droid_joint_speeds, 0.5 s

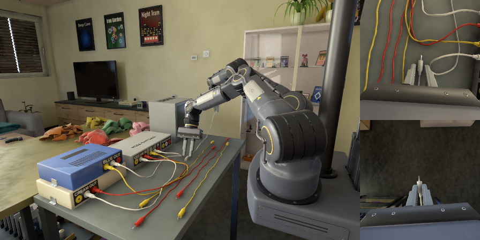R joints 18 56 -50 44 10 57 43, 540 -668 884, 4 -41 -91, -100 -9 0, 11. L joints -61 90 -53 56 24 78 123, 482 -90 785, -4 40 -91, 100 9 0, 21. Torso joints 467. Base. Camera 66 745 1180, 46 -85 -24, -88 -47 -2

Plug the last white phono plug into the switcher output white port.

[0.00, 0.00, 0.00, 0.00, 0.00, 0.00, 0.00, 1.00, -0.01, 0.05, -0.05, 0.01, 0.06, -0.02, -0.02, 1.00, 0.001, 0.000, 0.000, 0.000]
